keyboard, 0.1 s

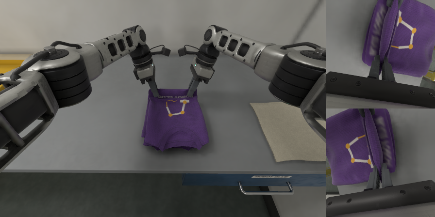R 105 418 451, -29 93 -21, -2 22 98, 7. L -28 418 449, 30 93 -21, 2 -22 -97, 7. Base. Head 0 49. Camera 1302, 0 75 66, 100 0 0

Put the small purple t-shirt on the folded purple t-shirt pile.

R> x2 L> x2
